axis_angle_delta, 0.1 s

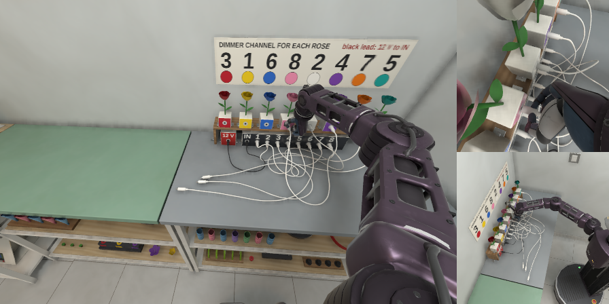R 577 -493 120, 67 27 -70, -41 -65 -64, 0, tips 13 30 90, 15 49 92, 6 38 53, -9 36 47, -18 35 43. Base. Camera 124 -35 545, 67 -29 -68, -39 -92 0

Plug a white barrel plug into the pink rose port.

position: 0.6 -0.1 0.0; rotation: 0.23 -0.67 0.70 0.2; gripper: 0.0; thumb: 0.6 2.2 -1.5; index: 0.5 -2.1 -1.7; middle: 0.0 0.0 0.0; ring: 0.0 0.0 0.0; little: 0.0 0.0 0.0
base: 0.0 0.0 0.0
